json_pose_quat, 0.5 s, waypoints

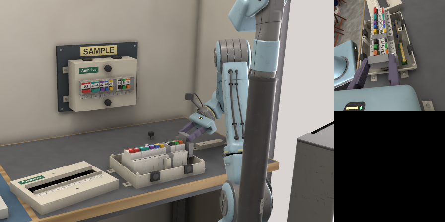R 432 -188 103, 25 85 -47, 96 -28 0, 44. Base. Camera -511 980 621, 63 -72 -28, -75 -66 4
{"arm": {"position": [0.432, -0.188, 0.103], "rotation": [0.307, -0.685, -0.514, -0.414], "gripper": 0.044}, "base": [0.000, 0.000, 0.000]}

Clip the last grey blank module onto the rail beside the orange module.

{"arm": {"position": [0.432, -0.183, 0.088], "rotation": [0.312, -0.686, -0.512, -0.412], "gripper": 0.035}}
